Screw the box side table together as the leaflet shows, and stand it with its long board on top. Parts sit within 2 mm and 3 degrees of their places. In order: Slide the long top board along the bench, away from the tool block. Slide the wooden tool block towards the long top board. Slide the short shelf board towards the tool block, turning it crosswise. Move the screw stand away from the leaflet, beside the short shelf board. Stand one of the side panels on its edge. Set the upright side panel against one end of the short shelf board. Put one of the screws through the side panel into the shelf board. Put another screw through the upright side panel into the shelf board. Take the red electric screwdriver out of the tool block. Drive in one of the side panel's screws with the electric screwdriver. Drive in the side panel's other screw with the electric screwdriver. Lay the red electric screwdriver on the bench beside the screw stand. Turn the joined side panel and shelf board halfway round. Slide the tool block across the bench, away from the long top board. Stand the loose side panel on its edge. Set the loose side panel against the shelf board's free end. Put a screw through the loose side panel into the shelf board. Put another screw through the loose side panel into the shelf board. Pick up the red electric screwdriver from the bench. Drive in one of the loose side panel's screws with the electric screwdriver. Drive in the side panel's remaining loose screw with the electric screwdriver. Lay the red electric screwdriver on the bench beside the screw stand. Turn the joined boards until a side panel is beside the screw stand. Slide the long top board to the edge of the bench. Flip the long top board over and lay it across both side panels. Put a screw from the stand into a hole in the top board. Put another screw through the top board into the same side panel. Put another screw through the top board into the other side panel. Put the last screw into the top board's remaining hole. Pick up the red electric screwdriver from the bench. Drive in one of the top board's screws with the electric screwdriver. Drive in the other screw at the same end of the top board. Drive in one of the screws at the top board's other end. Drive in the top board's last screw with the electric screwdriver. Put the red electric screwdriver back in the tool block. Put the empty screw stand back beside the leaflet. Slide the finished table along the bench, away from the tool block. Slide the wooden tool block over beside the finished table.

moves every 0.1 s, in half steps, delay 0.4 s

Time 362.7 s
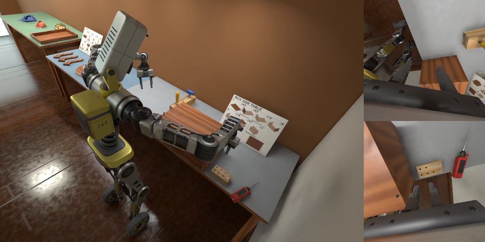C540 R582707423503600496574495433022e535633373 L453686552513594468594500535060e375629558

R518600495506498502500
R508564497504498502500
R502522500
R500500502
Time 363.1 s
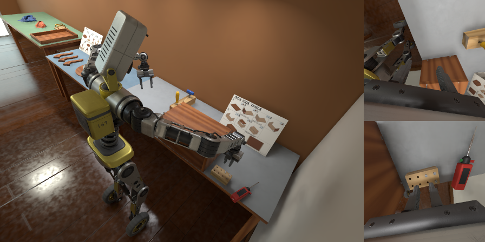C540 R589729420501600499575498434022e538639382 L453686552513594468594500535060e375629558

hold
R500502502 L500500500
R500516500
R500530500
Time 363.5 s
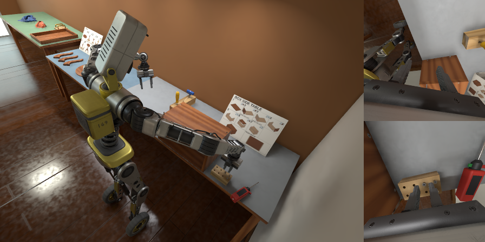C540 R590737419500600500576500435022e539643386 L453686552512594468594500535060e375629558

R500536500
R500534502
R500522500
hold
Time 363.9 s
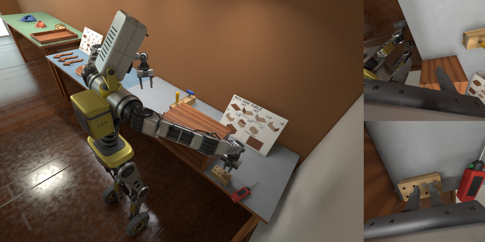C540 R590740419500600500576500435022e539645388 L453686552512594468594500535060e375629558

hold
R500502500500500500497
hold
R500502500500500500497
